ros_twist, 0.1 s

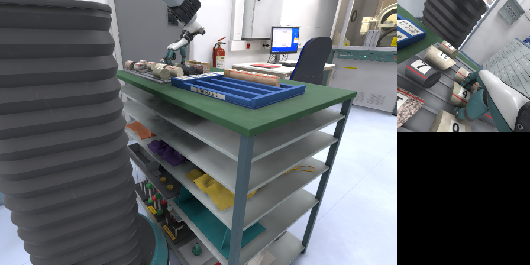R 325 -503 923, -1 9 -100, -14 99 9, 54, tips 15 12 124, 24 81 125, 6 81 125, -10 40 66, -21 39 59. Base. Camera -721 -76 1060, 80 -43 -41, -47 -88 1

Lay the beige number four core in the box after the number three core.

twist: {linear: {x: 0.000, y: 0.000, z: 0.000}, angular: {x: 0.00, y: 0.00, z: 0.00}}
gripper: {position: 0.047}
thumb: {thumb_x: -0.001, thumb_y: 0.054, thumb_z: 0.000}
index: {index_x: 0.000, index_y: -0.052, index_z: 0.000}
middle: {middle_x: -0.001, middle_y: -0.056, middle_z: -0.002}
ring: {ring_x: 0.000, ring_y: 0.000, ring_z: 0.000}
little: {little_x: 0.000, little_y: 0.000, little_z: 0.000}
cmd_vel: {linear: {x: 0.000, y: 0.000}, angular: {z: 0.00}}
